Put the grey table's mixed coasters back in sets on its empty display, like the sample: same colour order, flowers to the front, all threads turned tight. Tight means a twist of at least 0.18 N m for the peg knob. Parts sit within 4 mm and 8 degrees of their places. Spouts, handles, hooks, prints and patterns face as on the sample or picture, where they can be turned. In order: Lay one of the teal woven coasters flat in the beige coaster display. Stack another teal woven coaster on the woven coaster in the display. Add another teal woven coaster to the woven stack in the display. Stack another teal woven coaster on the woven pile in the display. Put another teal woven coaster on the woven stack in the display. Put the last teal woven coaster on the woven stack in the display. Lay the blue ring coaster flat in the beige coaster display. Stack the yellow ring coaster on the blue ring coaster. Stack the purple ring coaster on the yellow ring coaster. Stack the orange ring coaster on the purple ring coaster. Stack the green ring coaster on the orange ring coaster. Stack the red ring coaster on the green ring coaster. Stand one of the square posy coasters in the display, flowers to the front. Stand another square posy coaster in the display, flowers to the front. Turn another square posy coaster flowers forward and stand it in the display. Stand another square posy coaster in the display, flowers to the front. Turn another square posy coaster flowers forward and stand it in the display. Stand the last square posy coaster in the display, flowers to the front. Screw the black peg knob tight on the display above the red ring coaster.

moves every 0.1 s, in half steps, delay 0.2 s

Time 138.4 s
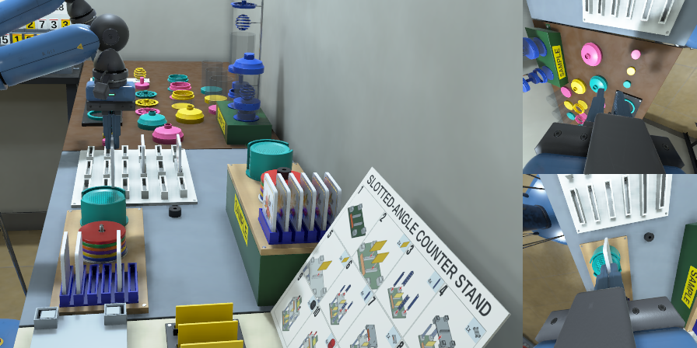C522 R427621572499600501598500519005e350578557 L397609706533592520408536488022e311577656

R514504368
R514504368
R512504366
R512504366
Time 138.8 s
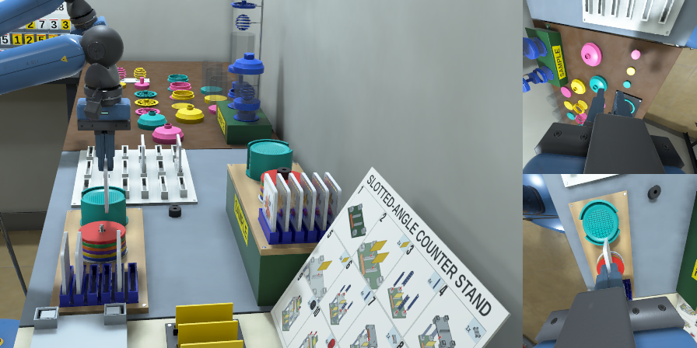C522 R430622543500600501598500519005e352577554 L397609706533592520408536488022e311577656

R514504366
R514504368
R512514383
R510524404
